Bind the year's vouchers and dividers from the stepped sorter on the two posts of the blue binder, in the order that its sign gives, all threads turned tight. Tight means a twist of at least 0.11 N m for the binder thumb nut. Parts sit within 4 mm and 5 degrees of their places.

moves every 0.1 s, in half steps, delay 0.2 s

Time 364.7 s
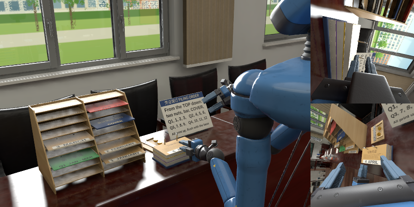C517 R560625619414551500541569559094e633661581 L523660592445511583494401509021e573681470

L412442507504498503500
L411444509504498501500
L411446509504498501500
L413444510504498503500
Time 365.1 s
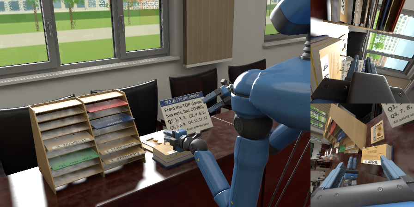C517 R560625619414551500541569559094e633661581 L501646594443507582496400506021e568680482

L413446510
L411446511502498502500
L411446511504500503500
L413446512
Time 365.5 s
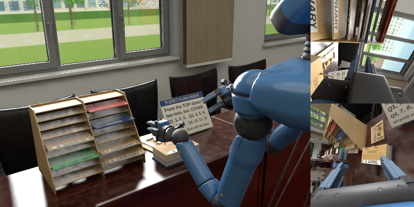C517 R560625619414551500541569559094e633661581 L483635596442505581497400504021e556676494

L413446510502500502500
L413448510504500503500
L413448510
L417450510502502502500
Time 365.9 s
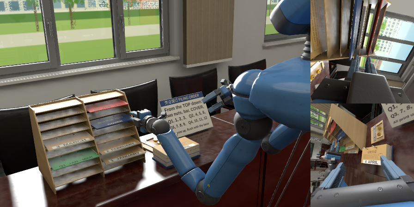C517 R560625619414551500541569559094e633661581 L464624599443502582499400502021e542669504

L425454510502502502500
L444464507
L465476504
L484488501
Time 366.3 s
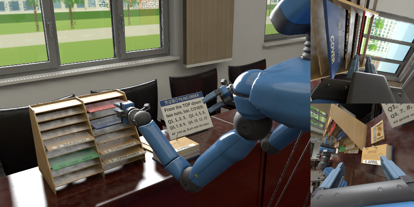C517 R560625619414551500541569559094e633661581 L447614601443500583500400500021e529660510

hold
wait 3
L500500500
hold
hold
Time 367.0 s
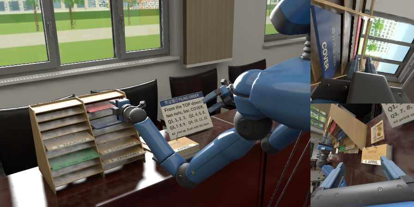C517 R560625619414551500541569559094e633661581 L445613602443500582500400500021e528658510

hold
L495512507
L489524514502500500500
L484524522
L481520525
L481510527
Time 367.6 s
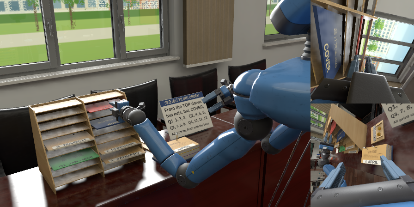C517 R560625619414551500541569559094e633661581 L443617605443500582500400500021e527658511

L483504526
L484498524
L486500520
L492498511
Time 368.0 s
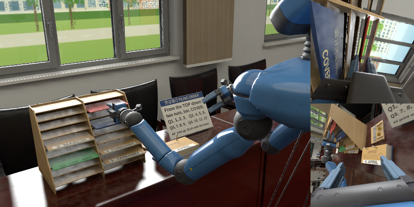C517 R560625619414551500541569559094e633661581 L439618610443500582500400500021e525654514

hold
hold
L502498500500500500480
L502500500
hold
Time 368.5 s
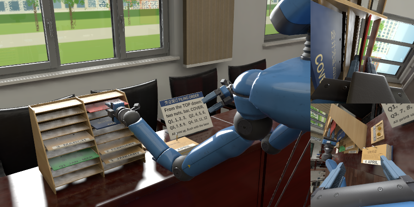C517 R560625619414551500541569559094e633661581 L438618612443500582500400500021e524653515

hold
hold
hold
hold
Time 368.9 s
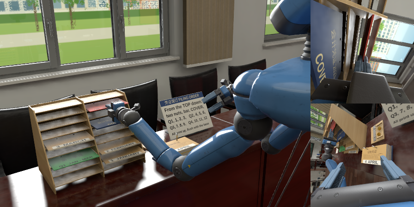C517 R560625619414551500541569559094e633661581 L438618612443500582500400500002e524653515

hold
hold
hold
L498496500
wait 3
L508498487
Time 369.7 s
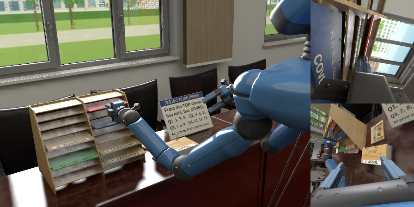C517 R560625619414551500541569559094e633661581 L437618612443500582500400500002e524653515

L519496475
L527498460
L535498449
L543498438
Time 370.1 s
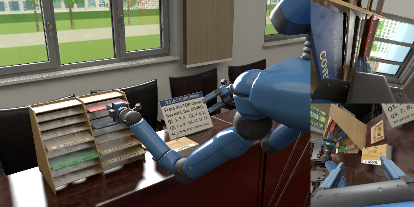C517 R560625619414551500541569559094e633661581 L441618607443500582500400500002e527656512

L547498429
L546498433
L542500442
L545506461
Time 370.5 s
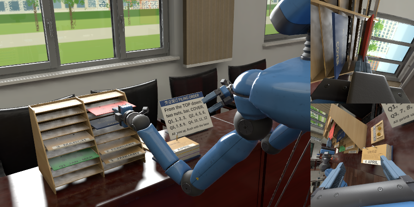C517 R560625619414551500541569559094e633661581 L452617591443500582500400500002e534665503

L552514478
L570526496500498500500
L586534507
L593536514502498500500
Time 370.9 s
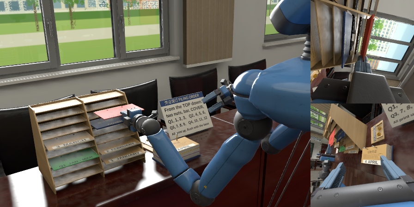C517 R560625619414551500542569559094e633661581 L466622587442500582500400500002e543672498

L593538516
L592540520
L591542524
L591544524
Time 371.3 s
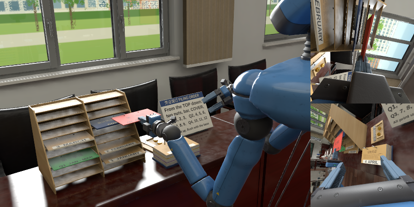C517 R560625619414551500541569559094e633661581 L487631591442499581500400499002e557677491

L591544524
L589546525500502500500
L587550527498504500500
L585550525
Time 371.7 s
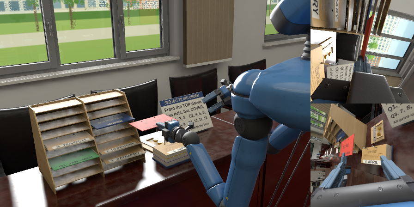C517 R560625619414551500541569559094e633661581 L507641596442500582500400499002e567680484

L581552524500502500500
L571552522502504502500
L558548518
L533540510
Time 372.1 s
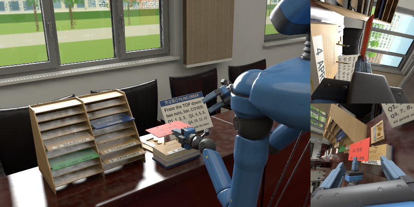C517 R560625619414551500541569559094e633661581 L522652601444499583500400499002e571681479

L511532504
L504518501
hold
hold
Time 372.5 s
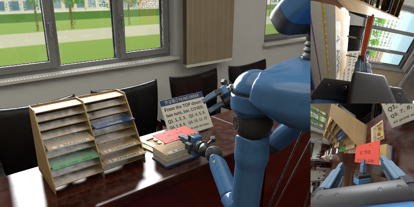C517 R560625619414551500541569559094e633661581 L527659602444499583501400499002e572681477

hold
L498508498498500500500
L496516497
L498520500498498498500
L500520500498498498500
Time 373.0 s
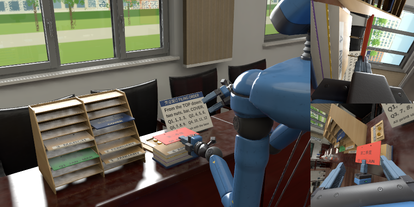C517 R560625619414551500541569559094e633661581 L527661602445500583500400500002e572681477

L498524500493500495500
L498524500487500492500
L500520500487498492500
L500516500489498494500
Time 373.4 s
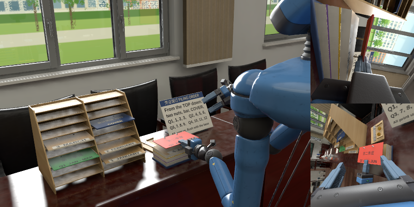C517 R560625619414551500541569559094e633661581 L527666602445507583496400506002e572681477

L500508500494500497500
hold
hold
L500500498500500500512
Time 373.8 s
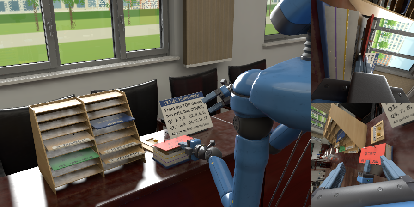C517 R560625619414551500541569559094e633661581 L527668602445512582493401511002e572681478

hold
hold
hold
hold
hold
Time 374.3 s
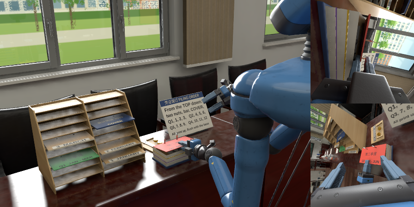C517 R560625619414551500541569559094e633661581 L527668602445513582493401511014e572681477

L508500487
L519498475
L524494464
L522490457500500500506
L490482454
